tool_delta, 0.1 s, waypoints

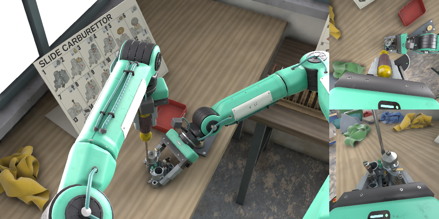R -33 1033 647, -72 46 -51, -58 1 82, 75. L -55 799 642, 1 100 -3, 96 0 27, 31. Base. Camera 1053, -1 76 65, 100 1 0

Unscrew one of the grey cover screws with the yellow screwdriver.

R500501500500500500490 L500500493501499535469 B500501500
